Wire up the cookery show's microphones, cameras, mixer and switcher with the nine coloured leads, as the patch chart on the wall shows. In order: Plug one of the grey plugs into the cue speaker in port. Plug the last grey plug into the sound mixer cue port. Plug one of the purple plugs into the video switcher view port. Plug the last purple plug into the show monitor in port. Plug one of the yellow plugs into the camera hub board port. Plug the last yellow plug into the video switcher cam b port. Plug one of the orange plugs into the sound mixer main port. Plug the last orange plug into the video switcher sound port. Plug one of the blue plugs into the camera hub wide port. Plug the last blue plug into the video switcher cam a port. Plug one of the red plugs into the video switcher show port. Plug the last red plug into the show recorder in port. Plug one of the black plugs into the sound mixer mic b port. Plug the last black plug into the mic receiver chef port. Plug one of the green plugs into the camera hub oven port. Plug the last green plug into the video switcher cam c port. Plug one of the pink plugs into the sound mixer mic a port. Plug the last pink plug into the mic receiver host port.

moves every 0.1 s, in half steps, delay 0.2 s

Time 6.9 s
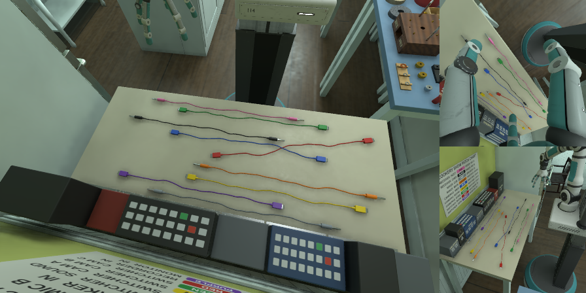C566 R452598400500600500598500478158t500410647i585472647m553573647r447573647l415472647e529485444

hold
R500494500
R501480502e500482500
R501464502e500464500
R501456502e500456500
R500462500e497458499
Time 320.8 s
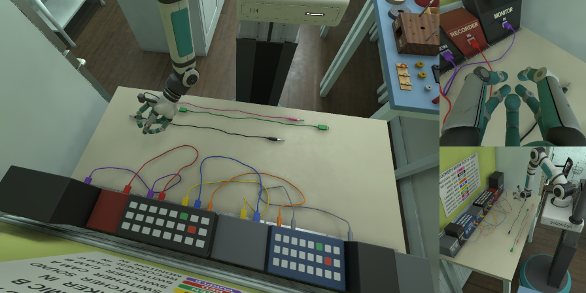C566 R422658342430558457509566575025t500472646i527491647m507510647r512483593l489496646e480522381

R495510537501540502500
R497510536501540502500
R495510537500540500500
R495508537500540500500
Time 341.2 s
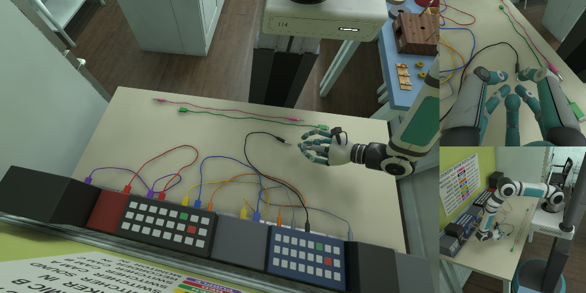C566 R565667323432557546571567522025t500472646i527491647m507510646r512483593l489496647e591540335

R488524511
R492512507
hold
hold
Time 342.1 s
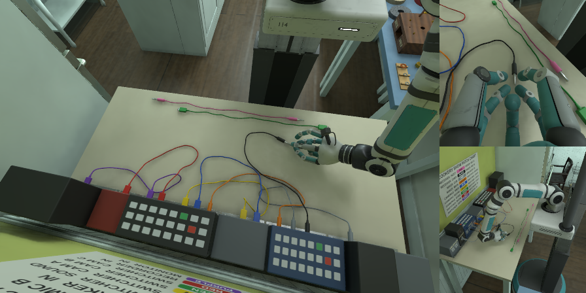C566 R563672325433557548572567521025t500472646i527491647m507510646r512483593l489496647e589542334

R494470497500480500500
R491480496501472502500
R488488495500466500500
R488492495500464500500
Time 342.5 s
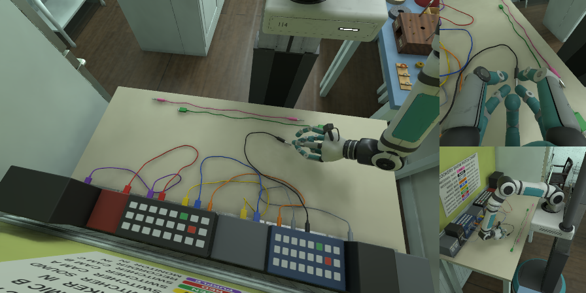C566 R561666324427557538568566531025t500472646i527491647m507510646r512483593l489496647e591536337

R488494495500462500500
R485496494500462500500
R485496494500462500500
R487494493498462501500
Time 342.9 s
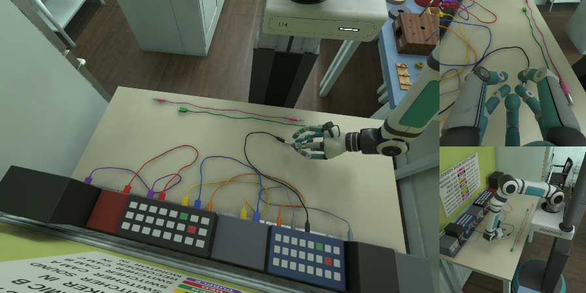C566 R559665322421558519559566547025t500472646i527491647m507510646r512483593l489496647e595532340

R488494495498462501500
R486496496500462500500
R485496494499462498500
R485496494499462498500
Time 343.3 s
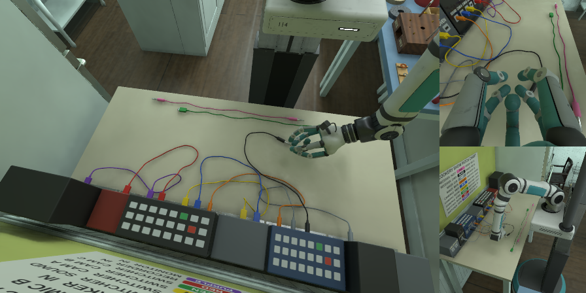C566 R556664320418557496543566561025t500472646i527491647m507510646r512483593l489496647e597528343

R484496495500462500500
R484494495500462500500
R484494495498462501500
R485496494498462501500
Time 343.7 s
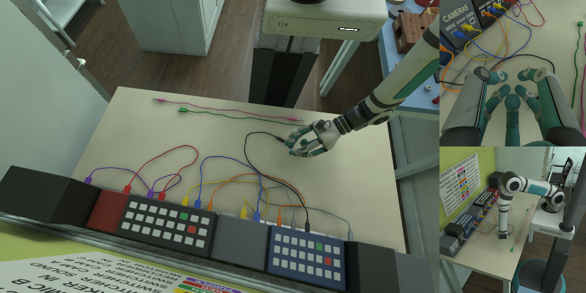C566 R553663317423558474525566571025t500472646i527491647m507510646r512483593l489496647e596526344

R485496494500462500500
R483494493500462500500
R483494493499462498500
R484496493499462498500
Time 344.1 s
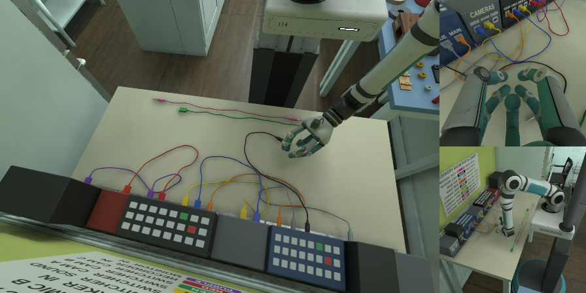C566 R551663315433557453504566575025t500472646i527491647m507510646r512483593l489496647e592525342

R485496494500460500500
R484496495500460500500
R483496493499462498500
R482496492499462498500
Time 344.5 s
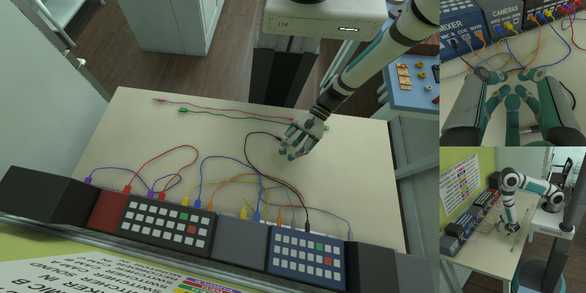C566 R548662312449558436482565574025t500472646i527491647m507510646r512483593l489496647e582525338

R483496493498462501500
R483496493498460501500
R483496493499460498500
R482494492499462498500
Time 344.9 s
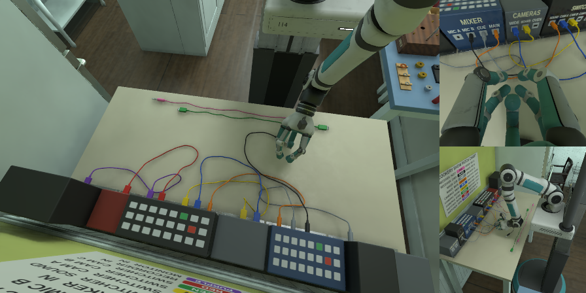C566 R545662310469558425463565566025t500472646i527491647m507510646r512483593l489496647e564526334

R482494492500462500500
R484496491500460500500
R482496492499460498500
R480496497499460498500
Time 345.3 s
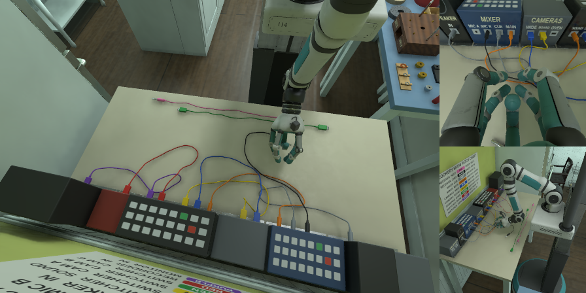C566 R543661308491558419446565553025t500472646i527491647m507510646r512483593l489496647e541525336

R478498514500460500500
R479500532500460500500
R480502550500460500500
R477504563500462500500
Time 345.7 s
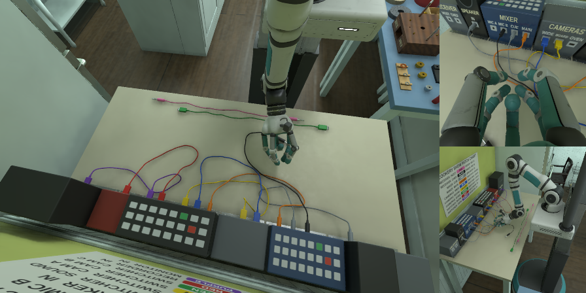C566 R540661310518558421432566533025t500472646i527491647m507510646r512483593l489496647e520524345

R477506570500462500500
R478508572500460500500
R479508573500460500500
R479508573500460500500
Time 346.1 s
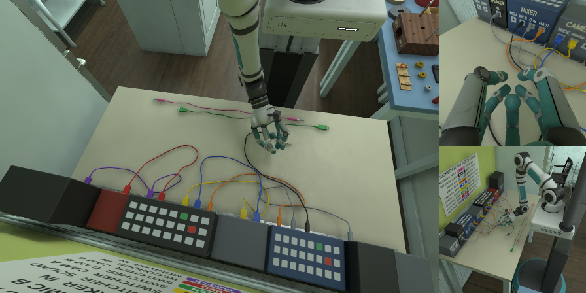C566 R537662323537558427426566515025t500472646i527491647m507510646r512483593l489496647e500525359

R480508572500460500500
R481510570501462502500
R484514561501466502500
R490520549503472501500
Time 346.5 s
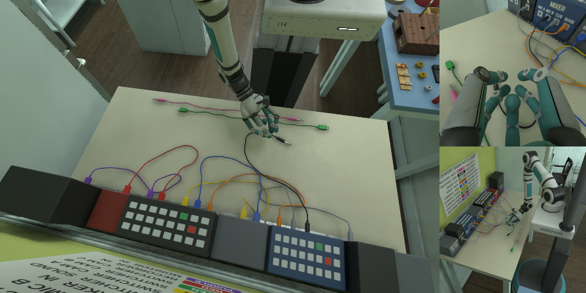C566 R533663339556557440425566493025t500472646i527491647m507510646r512483593l489496647e489526373

R499530528503480501500
R508536510501488502500
R512532498500494500500
R511524494
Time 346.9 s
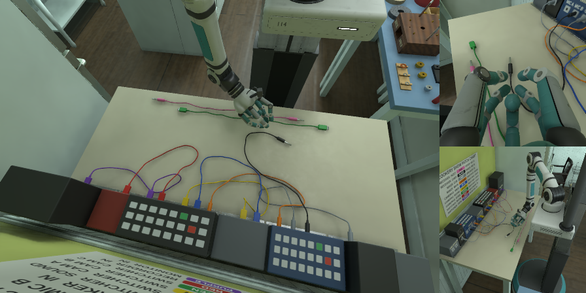C566 R532668348566558452428566480025t500472646i527491647m507510646r512483593l489496647e486532375

R507514496
hold
R501500502
hold
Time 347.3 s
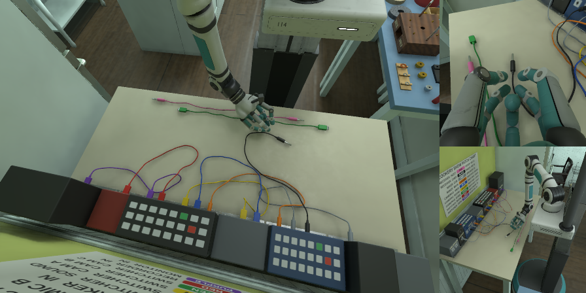C566 R534673347567557453428566479025t500472646i527491647m507510646r512483593l489496647e485536372

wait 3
R504500503
hold
R503498501
hold
hold
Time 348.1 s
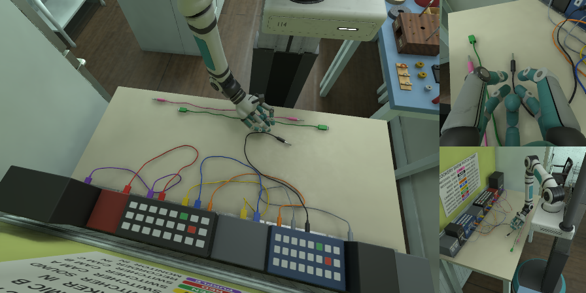C566 R534673347567558453428566479025t500472646i527491647m507510646r512483593l489496647e485536372

R510500497
R519502489
R531506478
R537510473
R537516475
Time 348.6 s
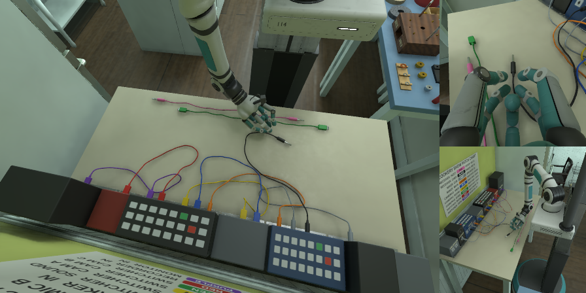C566 R537674345567558453428566479025t500472646i527491647m507510646r512483593l489496647e488537368

R530522479498500501500
R518524488
R510522497
R503516501
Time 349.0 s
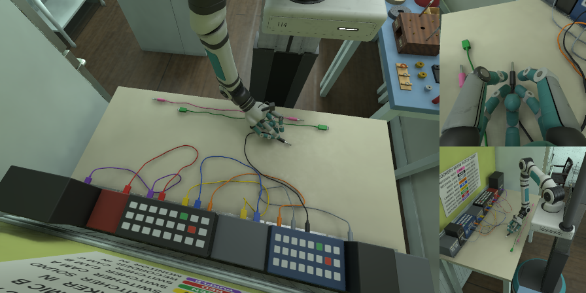C566 R544678339567558453428566479025t500472646i527491647m507510646r512483593l489496647e492542360

R500508500
Rm500501501l499501500
Rm500503502l498503500
Rm500504503l497505500
